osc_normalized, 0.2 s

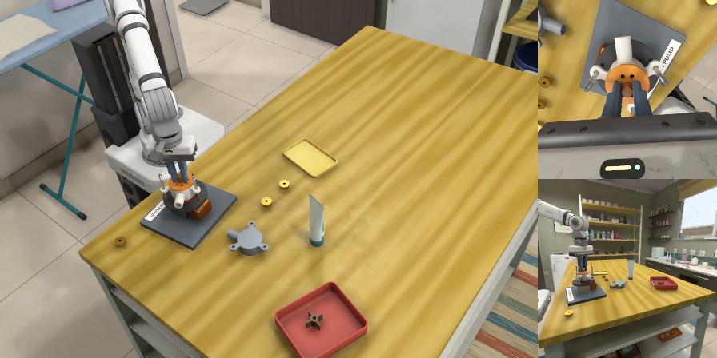R 418 -207 138, 1 0 -100, -81 -58 -1, 15. Camera 1236 -738 1025, -49 52 -70, 77 63 -7

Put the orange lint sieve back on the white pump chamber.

[0.000, 0.000, 0.000, 0.000, 0.000, 0.000, 0.53]
